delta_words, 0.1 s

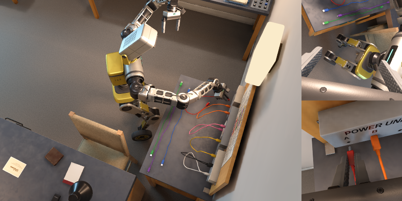R 420 1733 816, 56 79 -24, -39 1 -92, 12. L 25 1358 1158, -12 82 -56, -77 -43 -47, 110. Base. Camera 1823, -7 90 43, 100 8 0

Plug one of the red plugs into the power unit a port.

R right 2 up 1 near 2 ccw 1 close 12 B500500500
